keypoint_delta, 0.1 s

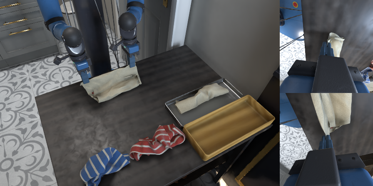R -256 715 696, 5 99 -10, 46 -11 -88, 2. L -45 715 806, 5 99 -10, 46 -11 -88, 2. Base. Camera 790, 0 76 65, 100 1 0

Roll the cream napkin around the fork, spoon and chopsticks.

R511490480503499491499499499 L510490480505497492501500499 B500500500
